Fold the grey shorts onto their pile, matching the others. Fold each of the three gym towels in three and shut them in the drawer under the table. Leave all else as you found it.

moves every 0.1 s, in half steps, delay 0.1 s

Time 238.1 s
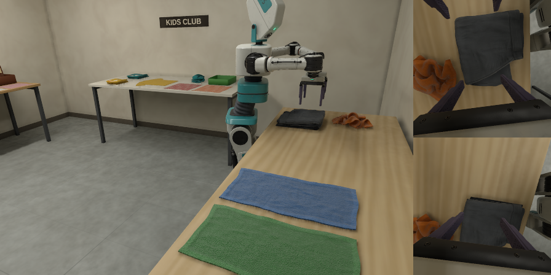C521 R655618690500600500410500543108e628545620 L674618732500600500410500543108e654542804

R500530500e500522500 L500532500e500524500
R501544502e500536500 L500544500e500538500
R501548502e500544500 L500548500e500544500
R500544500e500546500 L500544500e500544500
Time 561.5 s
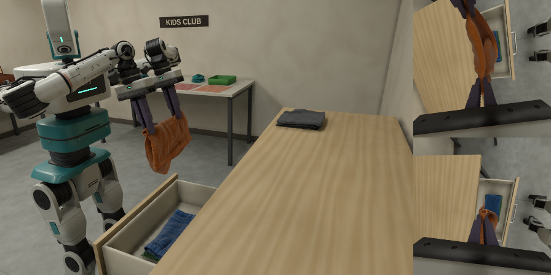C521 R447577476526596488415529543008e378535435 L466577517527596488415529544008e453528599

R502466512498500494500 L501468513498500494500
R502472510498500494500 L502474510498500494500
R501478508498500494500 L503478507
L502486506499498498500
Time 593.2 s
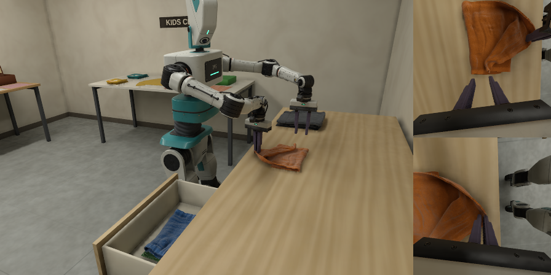C521 R558654598500600500422500562006e520573534 L615632602500600500409500542040e584557670

R502476495
R505470492499502503500
R507468491
R508466486500504500500
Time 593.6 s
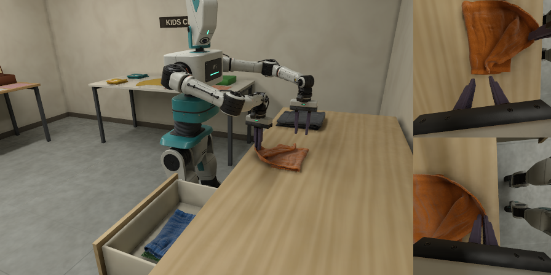C521 R559649597499600500422499562006e520571533 L615632602500600500409500542040e584557670

R508462482500506500500
R511458474500508500500
R514458469500508500500
R518458463500510500500
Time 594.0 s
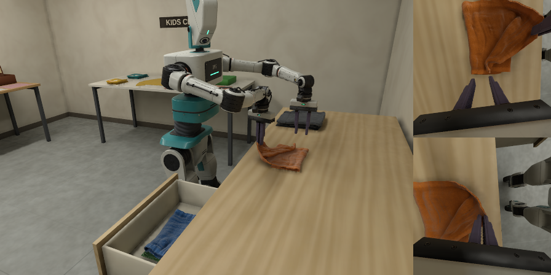C521 R561639592499600500425499566006e519565529 L615632602500600500409500542040e584557670

R518462459498512501500
R519466456498512501500
R519470456500512500500
R521472453500512500500
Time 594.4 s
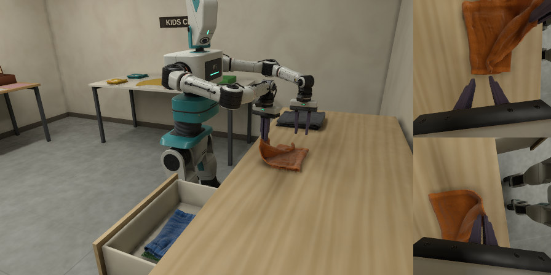C521 R565632584499600500430500571006e517562526 L615632602500600500409500542040e584557670

R522474451500514500500
R524478452500514500500e489480483
R525484454500514500500
R528494457500514500500
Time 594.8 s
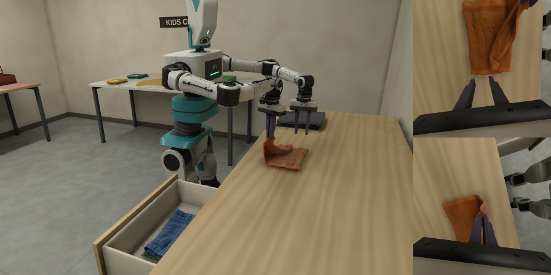C521 R570626572499600500438499579005e515558522 L615632602500600500409500542040e584557670

R530502461499514498500
R530508462497514499500
R532514466498512501500
R533518468500512500505
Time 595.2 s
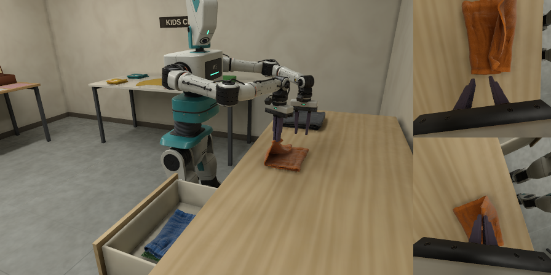C521 R576626563499600500447499585005e515558522 L615632602500600500409500542040e584557670

R533520470499512498500
R532522472499512498500
R529524476499510498500
R529524480499508498500
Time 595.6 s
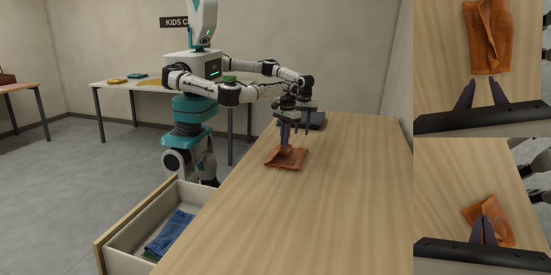C521 R583631557499600500455499589005e517560525 L615632602500600500409500542040e584557670

R526524484500508500500
R524526484500508500500
R524528484499506498500
R521530488499506498500
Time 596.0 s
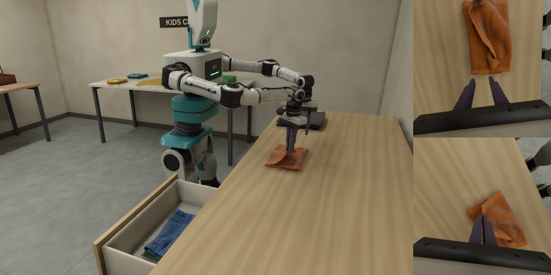C521 R588636554499600500459499591005e519562528 L615632602500600500409500542040e584557670

R519530488500506500500
R518530491500504500500
R518530491499504498500
R516532492
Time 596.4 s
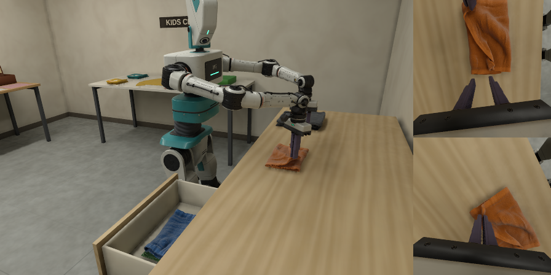C521 R593643551499600501463499593005e522566534 L615632602500600500409500542040e584557670

R514530492
R507518497500502500500
hold
hold
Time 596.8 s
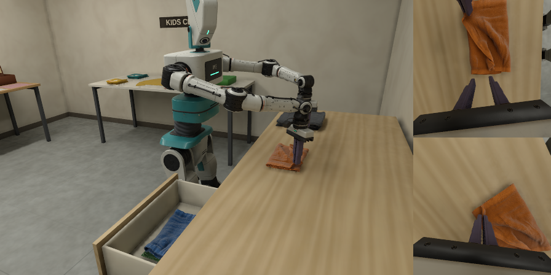C521 R595648550499600500464499593005e523568537 L615632602500600500409500542040e584557670

hold
hold
hold
L482500505500500500466
L467502509
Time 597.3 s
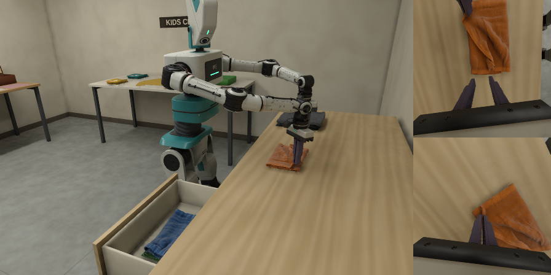C521 R595648550499600501464499593005e523568537 L613632602500600500409500542040e585557671

L461504511
L461506511501502502500
L463510510
L464512507
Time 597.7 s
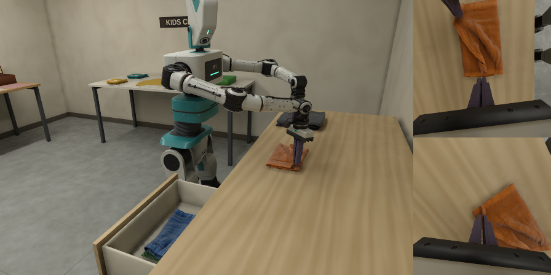C521 R595648550499600501464499593005e523568537 L605633604500600500410500543003e585557676

L469512508
L472512506
L474516504
L477518502
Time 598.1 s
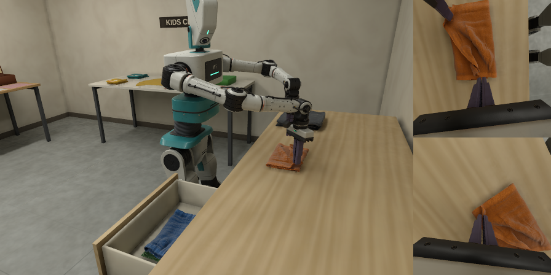C521 R595648550499600501464499593005e523568537 L599636606500600500410500543003e585559679

L480522504
L482526503
L486530501
L491532499
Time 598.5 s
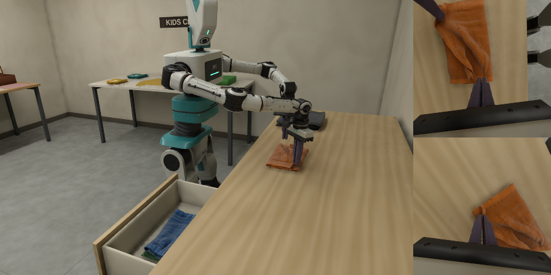C521 R595648550499600500464499593005e523568537 L595641606500600500410500543003e585562680

L497532497502500499500
L503530497
L510526494
L514522492
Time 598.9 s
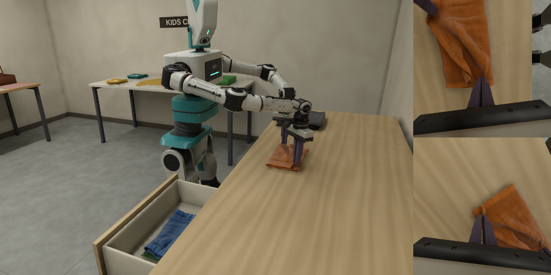C521 R595648550499600500464499593005e523568537 L595648605500600501410500543003e584565677

L518512491
L522504489
L525502488
L527502487
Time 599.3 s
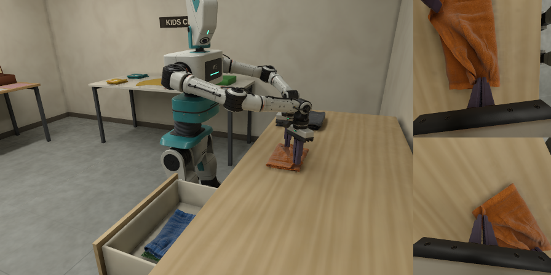C521 R595648550499600500464499593005e523568537 L600650603500600501410499543003e583566674

L530500488
L530500488
L528500489
L528502489
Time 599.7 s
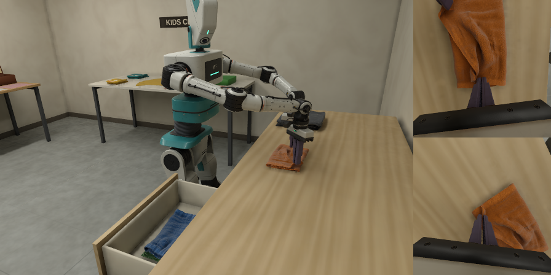C521 R595648550499600500464499593005e523568537 L605650601500600501410499543002e583566671

L528502489499500496500
L526502490
L527502492499500496500
L527502492499500496500
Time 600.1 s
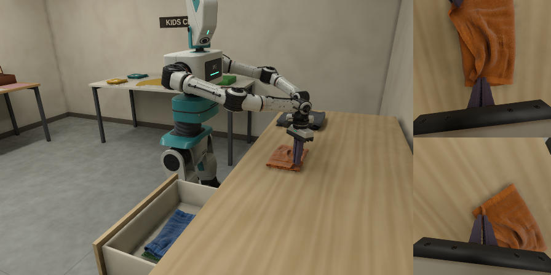C521 R595648550499600500464499593005e523568537 L612650598501600500410501543003e582566666

L527502492499500496500
L525502492498500494500
L523502493
L521500494497500497500
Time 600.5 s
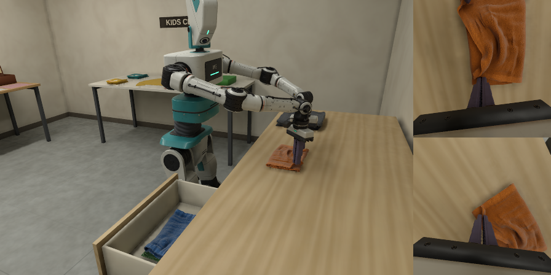C521 R595648550499600500464499593005e523568537 L617651597504600499410504543003e581566663

L521500492497500497500
L521500494499500496500
L517500493499500496500
L515498494498500494500
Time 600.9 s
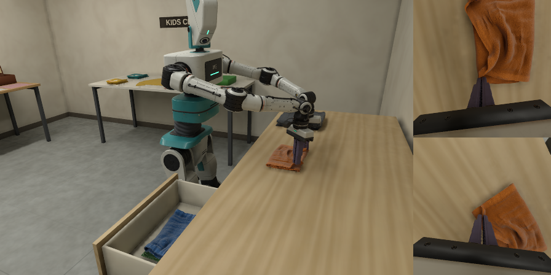C521 R595648550499600500464499593005e523568537 L622651595506600497410507543003e581567660

L516498496
L514500497499500496500
L507500497
hold
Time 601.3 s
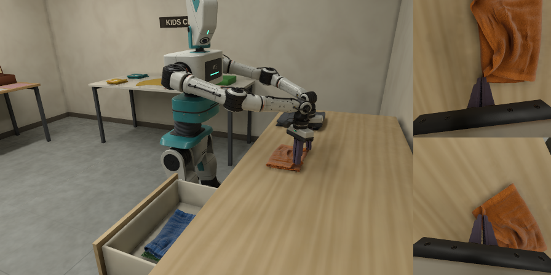C521 R595648550499600500464499593005e523568537 L624651594509600496410510543003e580566660

hold
L503492503500500500537
L504484505
L503478507
L500478506501498502500
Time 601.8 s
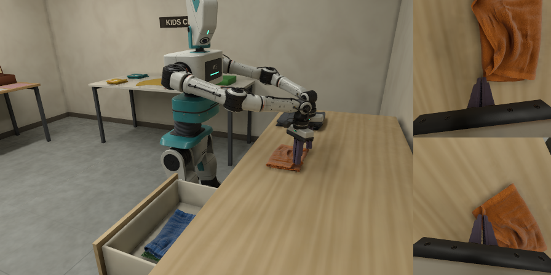C521 R595648550499600501464499593005e523568537 L625648595509599496410510543004e581565661

L500478504
L499478503501500502500
L494478502501500504500
L486478503501500504500
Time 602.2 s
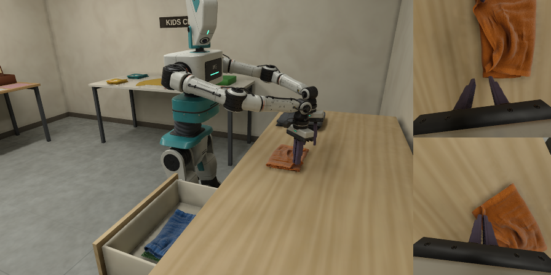C521 R595648550499600500464499593005e523568537 L625643596508600497410509542040e582563662

L482480505501500504500
L481484505501500504500
L479486502501500504500
L481490501501500504500
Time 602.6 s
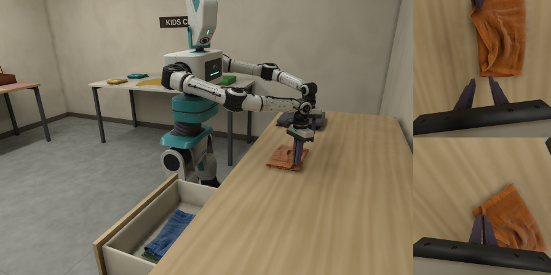C521 R595648550499600501464499593005e523568537 L621639597505600497410506542040e583561665

L487494501501500504500
hold
hold
hold
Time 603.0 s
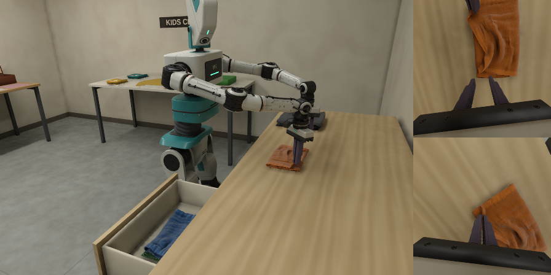C521 R595648550499600500464499593005e523568537 L619638597503600498409504542040e583560665

L493502492501508502490
L483502485501516502500
L480504482503520503500
L480506482503522503500
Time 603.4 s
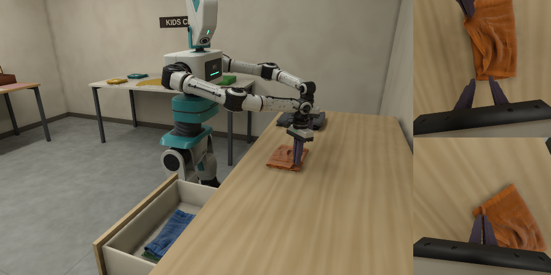C521 R595648550499600500464499593005e523568537 L616639595502600499413503549032e583561663

L480510482501520504500
L484512487501514502500
L487514490500508500500
L493518494500504500500
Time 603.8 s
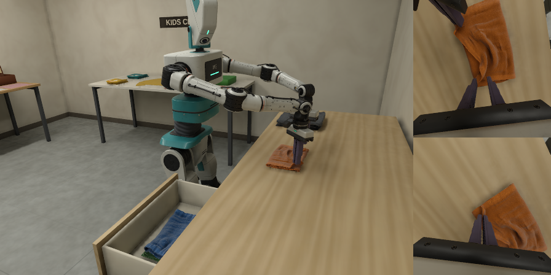C521 R595648550499600500464499593005e523568537 L612641592500600500420500560030e581562659

L495522498
L497524499
L499522498
L499520498
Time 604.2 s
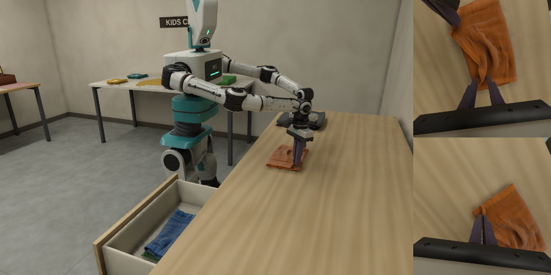C521 R595648550499600500464499593005e523568537 L612646591500600500421500561030e580564658

L500512500
hold
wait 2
L500500500500500500496
hold
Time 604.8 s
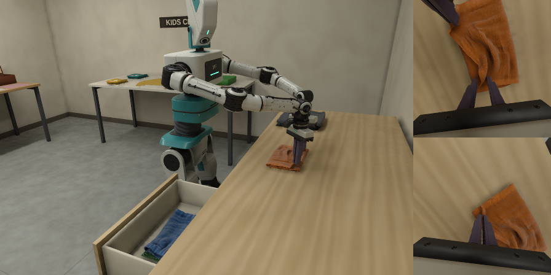C521 R595648550499600500464499593005e523568537 L612648591500600500421500561030e580565658

L500500500500500500496
L500500500500500500496
hold
L500500500500500500496
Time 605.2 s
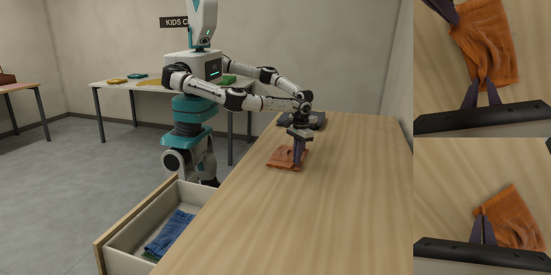C521 R595648550499600500464499593005e523568537 L612648591500600500421500561022e580565658

hold
L500500500500500500496
hold
L500500500500500500496
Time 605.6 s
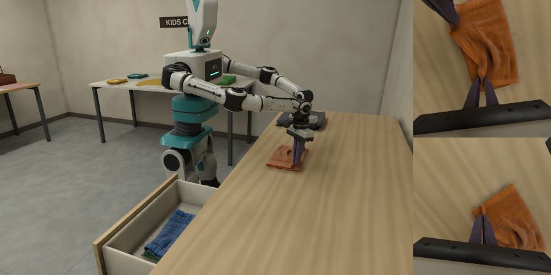C521 R595648550499600500464499593005e523568537 L612648591500600500421500561014e580565658

hold
L500500500500500500497
hold
hold
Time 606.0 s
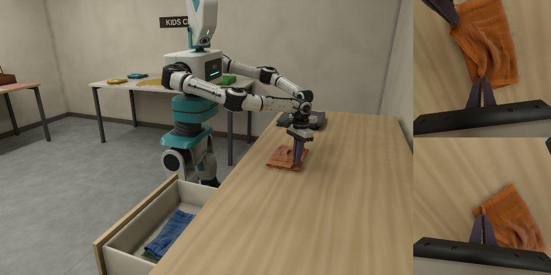C521 R595648550499600500464499593005e523568537 L612648591500600500421500561007e580565658

hold
L500500500500500500497
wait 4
L500500500500500500505
hold
hold
hold
L500500500500500500505
hold
hold
R500492500 L500490500500496500500
R498482501500498500500e499484492 L498480501500492500500
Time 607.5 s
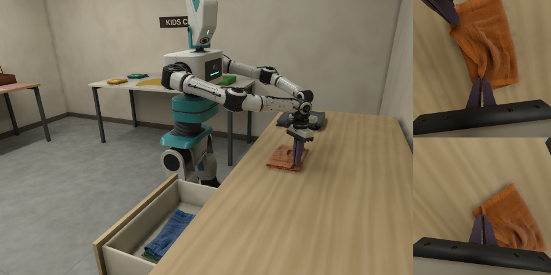C521 R595648550499600500464499593005e523568536 L612648591500600500420500561006e580565658

R496476500500496500500 L499472503500488500500
R494476500 L499470503500488500500
R493476503500498500500 L496470501500488500500
R491472504499496498500 L493470505501488502500
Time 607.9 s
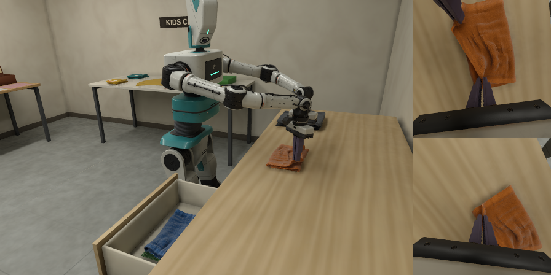C521 R594643550499600500462499593005e522564533 L611642591500600500416500554006e581562660

R489470504499494498500 L491466505501486502500
R489470504 L491466505500486500500
R487472505501496502500 L490468506500486500500
R483472507501494502500 L490468508500486500500
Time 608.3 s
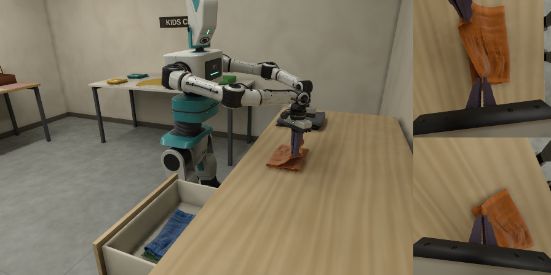C521 R592637551500600500459500591005e520562529 L609634593500600500411500545006e583558663

R482472509500494500500 L486470508500488500500
R480474510500494500500 L485472510500488500500
R478476511500494500500 L483472511501488502500
R476476509501494502500 L481474512501488502500
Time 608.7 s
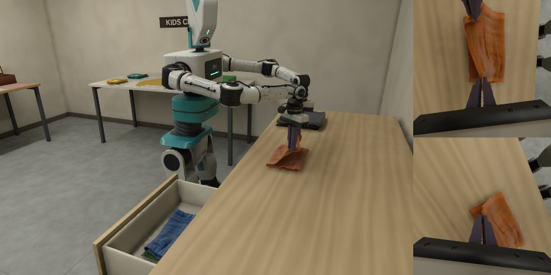C521 R588631553501600500455500590005e518560526 L607629594501600500407501537006e584556666

R476478511501494502500 L479478512500490500500
R478482511500496500500 L480480510500492500500
R480484510500496500500 L483484511501492502500
R481486507500496500500e494488490 L484486508501494502500
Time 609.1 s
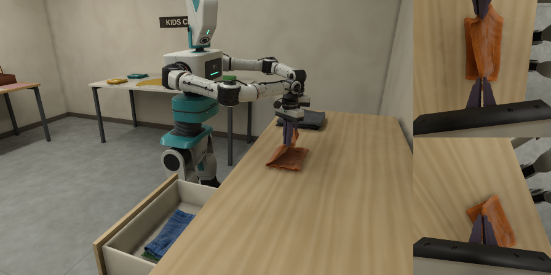C521 R583626555501600500452500588005e515558522 L602623597500600500404500528006e585553671

R489492504 L490492506500496500500
hold
hold
hold
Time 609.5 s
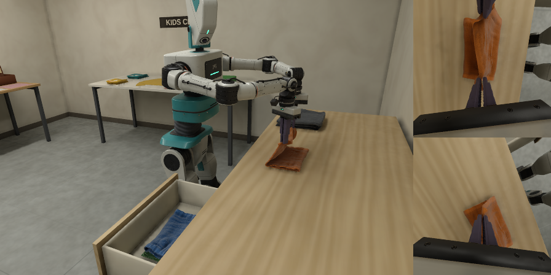C521 R581625556501600500451500587005e514557521 L600622598500600500403500526006e585553672

hold
hold
hold
R506502498 L509500496
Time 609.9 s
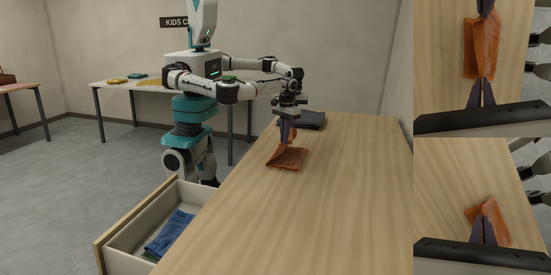C521 R581625556500600500451500587005e514557521 L600622598500600500403500526006e585553672

R511504496 L519500495499500498500
R515506494 L524502495
R515508494 L526504496499500496500
R516510492 L528508495499500496500
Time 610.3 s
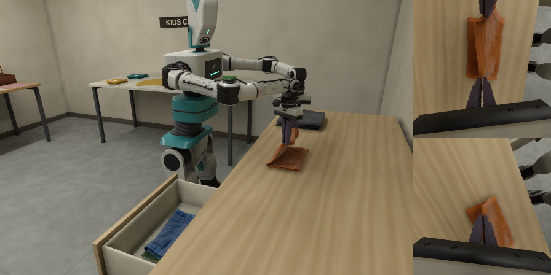C521 R584626555500600500451500587005e516557523 L605622597501600500403501526006e585553670

R517512489501500502500 L528510494499500496500
R518514491 L528512494499500496500
R519516493 L528512495499500496500
R518518491 L528514494499500496500
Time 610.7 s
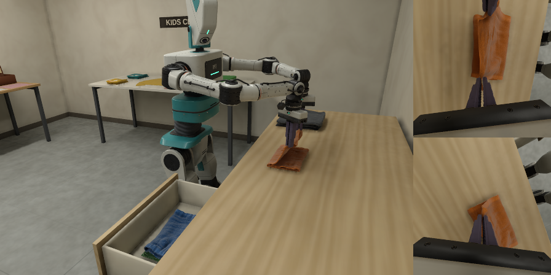C521 R587629553499600501451499587005e517558525 L611624596503600499403503526006e584554668

R518520491 L527516492499500496500
R516522492 L525522492499500496500
R517526493 L523526493499500496500
R515530494 L521532494499500496500
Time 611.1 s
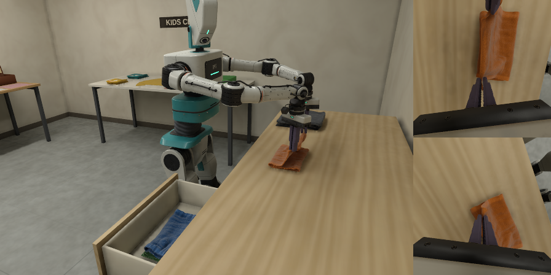C521 R591634551499600501451499587005e520561529 L617629594506600498404506526004e583556665

R514530492 L521538492499500496505
R514532492 L519542495499500496500
R512534493 L517542493499500496500
R511532496 L515542494499500496500
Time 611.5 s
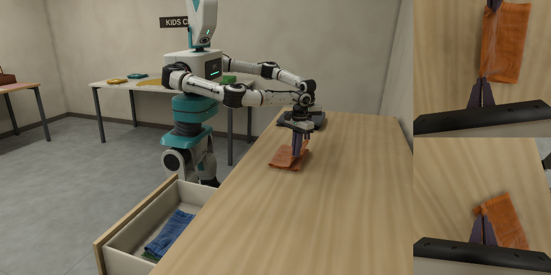C521 R594641550499600501451499587005e522564533 L621638593508600497404508526004e582560661

R509530495 L512542498499500496500
R507530497 L509540496
R505526496 L509534496499500498500
R503514497 L506520498499500498500
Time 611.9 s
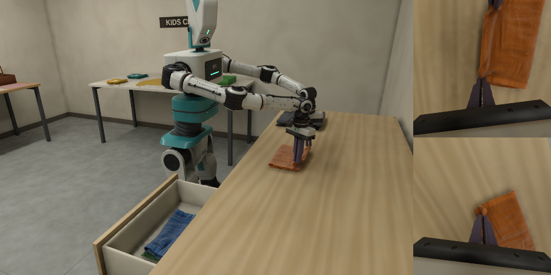C521 R596647549499600501451499587005e523567536 L623646592509600496404510526004e581564659

R502504499 L502506499
hold
hold
R499500498500498500537 L500500500500500500538
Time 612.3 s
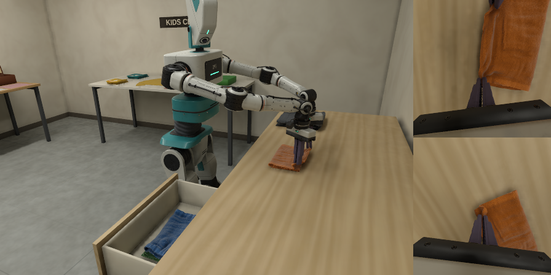C521 R596648549499600500451499587005e523567537 L623647592510599495404511526004e580565659

R501500497
hold
R500498500497500499500
R500498500
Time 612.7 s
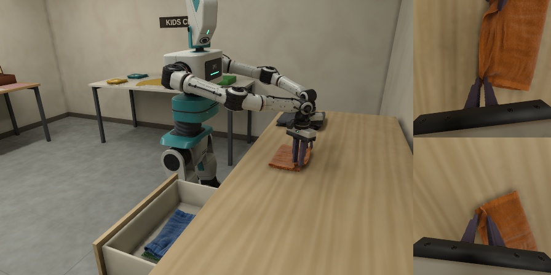C521 R596648549500600500450500587042e523567537 L623647592510599495404511526033e580565659

R500498500500500500500 L500496500501502502500
R500492500500498500500 L497492499
R501484502500494500500 L497486499500502500500
R501474502500490500500 L497478499500504500500
